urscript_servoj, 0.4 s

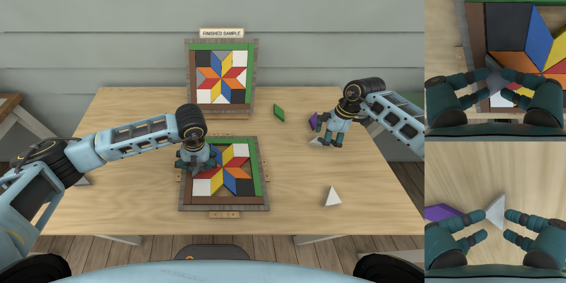R joints 57 59 -63 77 -105 84 25, 514 -414 31, 0 0 -100, -98 18 0, 25, tips 19 -21 109, 19 20 109, -19 20 108, -19 -20 109. L joints 58 27 -76 108 -118 97 -15, 396 49 36, 0 0 -100, -1 -100 0, 14, tips 19 15 109, 19 -16 108, -19 -16 109, -19 16 109. Torso joints 698. Base. Head 0 55. Camera 126 -2 567, 57 0 -82, 0 -100 0
servoj([0.9936, 1.0384, -1.0930, 1.3401, -1.8394, 1.4716, 0.4313]) # right
rq_move(198) # right
set_thumb([0.019, -0.021, 0.109]) # right
set_index([0.019, 0.020, 0.109]) # right
set_middle([-0.019, 0.020, 0.108]) # right
set_ring([-0.019, -0.020, 0.109]) # right
servoj([1.0068, 0.4731, -1.3216, 1.8788, -2.0627, 1.6903, -0.2666]) # left
rq_move(222) # left
set_thumb([0.019, 0.015, 0.109]) # left
set_index([0.019, -0.016, 0.108]) # left
set_middle([-0.019, -0.016, 0.109]) # left
set_ring([-0.019, 0.016, 0.109]) # left
set_torso([0.698])
set_base([0.000, 0.000, 0.0000])
set_head([0.0002, 0.9596])

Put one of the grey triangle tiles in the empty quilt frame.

servoj([0.9873, 1.0381, -1.0948, 1.3411, -1.8407, 1.4643, 0.4330]) # right
set_index([0.019, 0.021, 0.109]) # right
set_ring([-0.019, -0.021, 0.109]) # right
servoj([1.0167, 0.4494, -1.3369, 1.8532, -2.0705, 1.7152, -0.2546]) # left
rq_move(255) # left
set_thumb([0.019, 0.012, 0.107]) # left
set_index([0.019, -0.011, 0.105]) # left
set_middle([-0.019, -0.010, 0.105]) # left
set_ring([-0.019, 0.010, 0.105]) # left
set_base([0.000, 0.000, -0.0005])
